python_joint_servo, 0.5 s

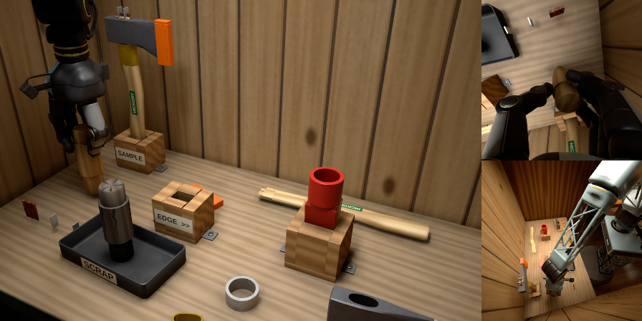R joints -37 38 9 107 -6 34 -40, 524 458 123, 0 5 -100, 1 100 5, 41, tips 0 -27 174, 30 15 174, 0 38 179, -30 18 176. Torso joints 482. Camera 174 -350 548, 60 63 -49, 72 -69 0
arm.servo_j([-0.649, 0.663, 0.150, 1.865, -0.111, 0.588, -0.702])
arm.gripper.move(0.041)
arm.move_thumb(0.000, -0.027, 0.174)
arm.move_index(0.030, 0.015, 0.174)
arm.move_middle(0.000, 0.038, 0.179)
arm.move_ring(-0.030, 0.018, 0.176)
torso.move(0.482)

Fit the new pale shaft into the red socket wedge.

arm.servo_j([-0.582, 0.521, 0.184, 1.864, -0.090, 0.731, -0.753])
arm.gripper.move(0.027)
arm.move_thumb(0.000, 0.007, 0.158)
arm.move_index(0.030, 0.008, 0.172)
arm.move_middle(0.000, 0.000, 0.167)
arm.move_ring(-0.030, 0.005, 0.171)
